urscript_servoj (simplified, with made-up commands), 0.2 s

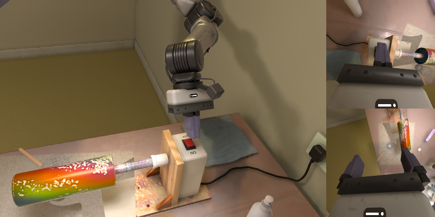R joints 74 43 -48 111 -83 89 -22, 496 -145 469, 13 55 -82, 99 -7 10, 94. L joints 58 31 -56 79 -141 70 39, 709 230 233, 59 -1 -81, -1 -100 0, 0. Torso joints 540. Camera 1103 3 674, -72 27 -64, 30 95 6
right: servoj([1.2862, 0.7513, -0.8401, 1.9412, -1.4495, 1.5477, -0.3815])
right: rq_move(0)
left: servoj([1.0194, 0.5459, -0.9844, 1.3798, -2.4675, 1.2226, 0.6837])
left: rq_move(255)
set_torso([0.540])

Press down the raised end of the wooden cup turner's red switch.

left: servoj([1.0118, 0.5271, -0.9905, 1.3309, -2.4779, 1.1848, 0.6718])
